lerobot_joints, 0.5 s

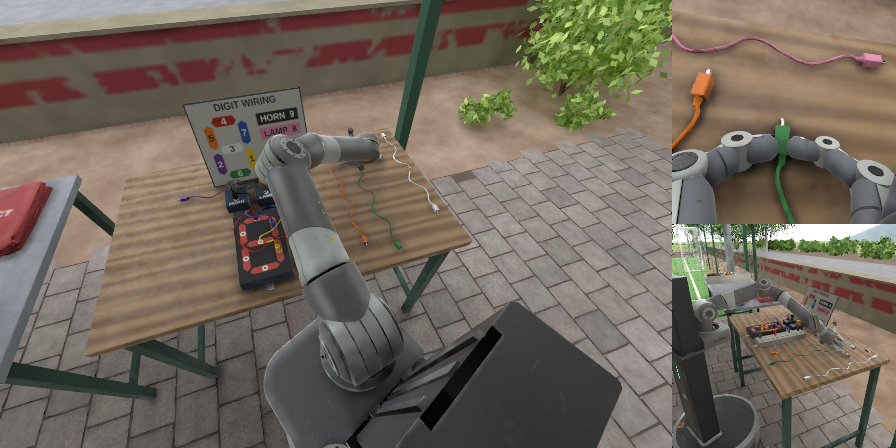R joints 10 74 -59 84 108 54 -21, 664 -552 809, 62 -36 -70, -40 -91 11, 7, tips 0 -18 157, 30 127 155, 0 13 159, -30 125 155. Torso joints 699. Base. Head -41 53. Camera -4 108 1560, 46 -39 -80, -65 -76 0
{"j1.pos": 10.4, "j2.pos": 74.0, "j3.pos": -59.2, "j4.pos": 84.2, "j5.pos": 107.6, "j6.pos": 54.3, "j7.pos": -21.0, "grip.pos": 5, "thumb_x.pos": 0.0, "thumb_y.pos": -17.7, "thumb_z.pos": 156.8, "index_x.pos": 30.3, "index_y.pos": 126.7, "index_z.pos": 155.1, "middle_x.pos": 0.0, "middle_y.pos": 12.8, "middle_z.pos": 159.3, "ring_x.pos": -30.3, "ring_y.pos": 125.3, "ring_z.pos": 155.4, "t1.pos": 698.6, "forward.pos": 0.0, "left.pos": 0.0, "turn_left.pos": 0.0, "pan.pos": -40.5, "tilt.pos": 52.9}

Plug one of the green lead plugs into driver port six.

{"j1.pos": 2.2, "j2.pos": 67.0, "j3.pos": -67.5, "j4.pos": 89.8, "j5.pos": 84.6, "j6.pos": 56.2, "j7.pos": 1.6, "grip.pos": 0, "thumb_x.pos": 0.0, "thumb_y.pos": 3.7, "thumb_z.pos": 141.9, "index_x.pos": 30.3, "index_y.pos": 126.6, "index_z.pos": 155.3, "middle_x.pos": 0.0, "middle_y.pos": -22.4, "middle_z.pos": 131.8, "ring_x.pos": -30.3, "ring_y.pos": 126.0, "ring_z.pos": 156.0, "t1.pos": 697.5, "forward.pos": 0.0, "left.pos": 0.0, "turn_left.pos": 0.0, "pan.pos": -40.5, "tilt.pos": 52.9}
